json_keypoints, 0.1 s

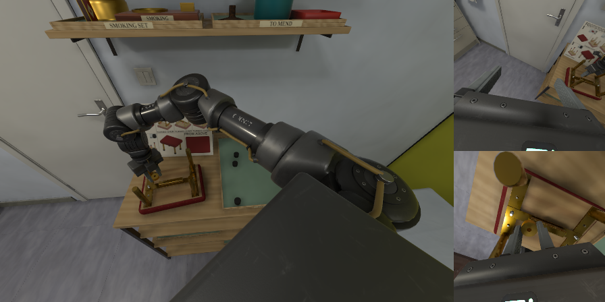R 598 -63 945, -1 0 -100, 14 -99 0, 31. L 473 394 1265, 79 -17 -59, -27 -96 -9, 110. Base. Head -41 46. Camera 111 -52 1490, 52 -46 -72, -66 -76 0
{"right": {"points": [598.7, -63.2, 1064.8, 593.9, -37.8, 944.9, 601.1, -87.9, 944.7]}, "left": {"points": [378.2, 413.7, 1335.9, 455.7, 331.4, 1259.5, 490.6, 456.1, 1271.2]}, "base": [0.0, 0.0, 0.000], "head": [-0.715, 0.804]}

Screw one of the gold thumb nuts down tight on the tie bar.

{"right": {"points": [610.4, -31.0, 1052.7, 609.3, -20.5, 932.7, 612.4, -40.5, 932.6]}, "left": {"points": [377.9, 413.5, 1336.0, 455.4, 331.1, 1259.7, 490.4, 455.7, 1271.4]}, "base": [-0.1, 0.0, 0.000], "head": [-0.713, 0.804]}
